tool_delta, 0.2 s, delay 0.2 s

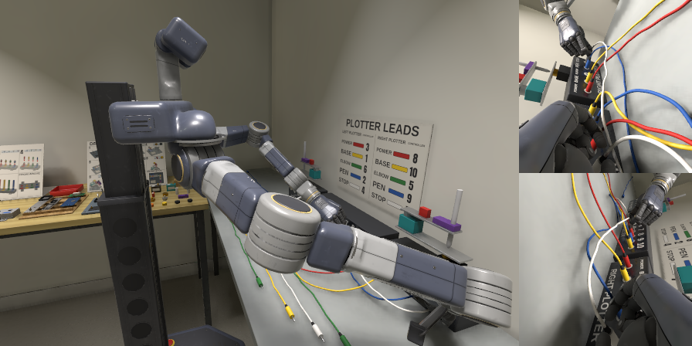R 372 445 470, 49 84 23, -30 -9 95, 6, tips 17 32 106, 18 62 108, 7 44 71, -10 41 61, -22 40 56. L 264 444 811, 54 84 0, -29 18 94, 6, tips 18 -31 107, 18 -62 108, 7 -43 72, -10 -40 63, -21 -39 56. Base. Camera 486, 0 27 96, 100 1 0

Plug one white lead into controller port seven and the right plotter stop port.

R500500500500500500499t500499500i500500500m500500503r500500504l500500503 L498500499500500500501t500500500m500499501r500500503l500500503 B500500500
